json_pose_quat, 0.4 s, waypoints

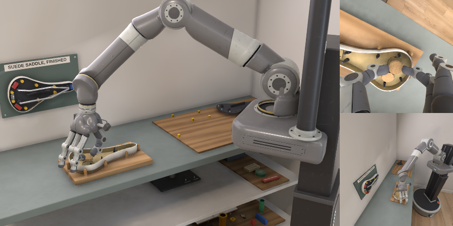R 681 214 64, 2 10 -99, 16 98 10, 29, tips 0 -29 158, 30 95 176, 0 23 161, -30 94 176. Base. Camera -241 1350 803, 42 -83 -37, -89 -46 -1
{"arm": {"position": [0.681, 0.214, 0.064], "rotation": [0.004, 0.079, 0.996, 0.052], "gripper": 0.029, "thumb": [0.000, -0.029, 0.158], "index": [0.030, 0.095, 0.176], "middle": [0.000, 0.023, 0.161], "ring": [-0.030, 0.094, 0.176]}, "base": [0.000, 0.000, 0.000]}

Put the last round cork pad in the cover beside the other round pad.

{"arm": {"position": [0.681, 0.214, 0.048], "gripper": 0.015, "thumb": [0.000, -0.022, 0.155], "index": [0.030, 0.094, 0.176], "middle": [0.000, 0.012, 0.156]}, "base": [0.000, 0.000, 0.001]}
